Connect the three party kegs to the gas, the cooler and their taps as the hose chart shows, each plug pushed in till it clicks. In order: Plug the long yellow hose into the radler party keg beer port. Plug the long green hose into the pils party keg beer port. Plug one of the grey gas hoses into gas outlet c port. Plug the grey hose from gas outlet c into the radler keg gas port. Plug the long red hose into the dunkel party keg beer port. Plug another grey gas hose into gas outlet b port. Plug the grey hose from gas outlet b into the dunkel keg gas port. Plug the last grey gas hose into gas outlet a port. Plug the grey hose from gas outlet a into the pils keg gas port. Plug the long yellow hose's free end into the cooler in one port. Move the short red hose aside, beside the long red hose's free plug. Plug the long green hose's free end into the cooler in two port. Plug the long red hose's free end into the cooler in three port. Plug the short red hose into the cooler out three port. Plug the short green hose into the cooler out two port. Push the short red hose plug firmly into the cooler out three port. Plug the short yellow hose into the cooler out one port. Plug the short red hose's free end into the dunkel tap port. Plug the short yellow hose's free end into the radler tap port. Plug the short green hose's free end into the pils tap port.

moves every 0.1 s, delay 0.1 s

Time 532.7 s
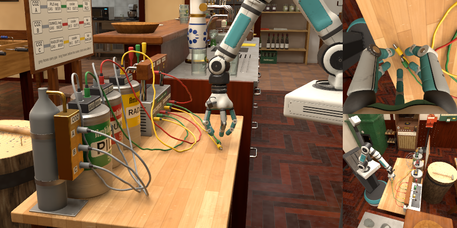C516 R547618618502599489485512598048t500468647i531490647m519526647r481526647l469490647e600470615

R501504500
R501501500
hold
hold
R501501497501506504500
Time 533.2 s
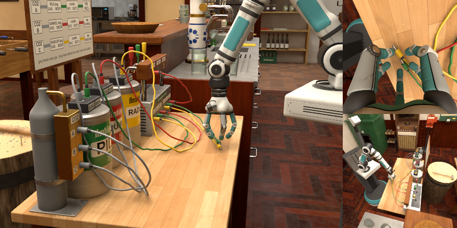C516 R547620618502599488485512598048t500468647i531490647m519526647r481526647l469490647e598471615

R501503493502512509500
R502503492502514511500
R501503493501514510500
R501503494501513510500
R501503493501512509500
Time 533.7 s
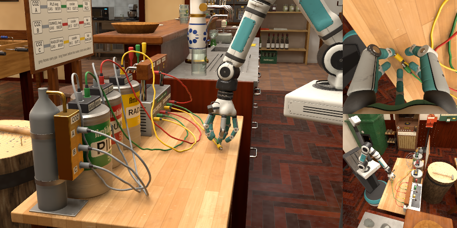C516 R546622615486599492503508600049t500468647i531490647m519526647r481526647l469490647e601469613

R502505495501509507500
R501509499501504503500
R501511500
R501509500
R500505500
